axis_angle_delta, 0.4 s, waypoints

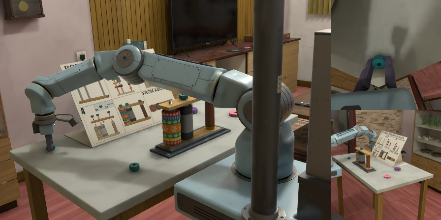R 704 286 17, 0 0 -100, -87 49 0, 27. Base. Camera -436 779 489, 71 -64 -30, -68 -73 -5

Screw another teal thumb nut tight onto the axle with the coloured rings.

position: -11.1 -7.1 7.6; rotation: 0.00 0.00 1.00 27.0; gripper: 2.1
base: 0.0 0.0 0.0
